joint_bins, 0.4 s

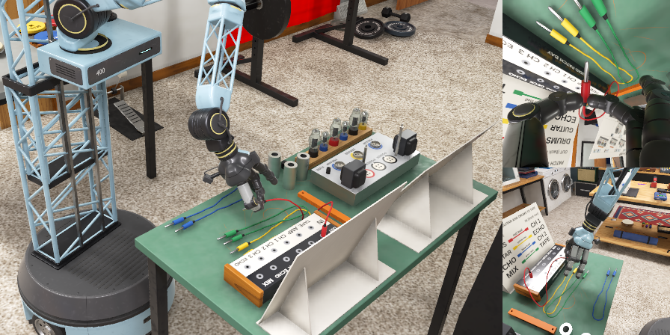R joints -19 60 -44 110 -71 -52 -36, 788 -84 140, 48 26 -84, -48 88 -1, 5, tips 0 -17 157, 30 95 177, 0 11 160, -30 95 176. Torso joints 646. Base. Camera 1485 -1294 1184, -43 71 -55, 83 55 5

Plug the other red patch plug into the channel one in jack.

149 140 145 116 189 95 91 0 128 128 128 128 128 128 128 128 128 128 128 128 128 128 128 128
